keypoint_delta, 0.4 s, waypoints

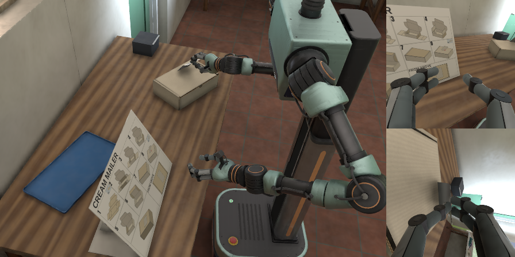R 58 998 1458, -66 40 64, -29 -91 28, 0, tips 0 -6 146, 12 7 146, -12 6 147. L 65 993 847, -74 38 56, 60 0 80, 44, tips 0 31 145, 12 -30 146, -12 -30 147. Base. Camera 1944, 3 70 72, 100 -5 0

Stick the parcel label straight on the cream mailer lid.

R508534495498501497497501497t500510496i500489495m500488494 L499500501498500496504500503i500500500m500501500 B500500500
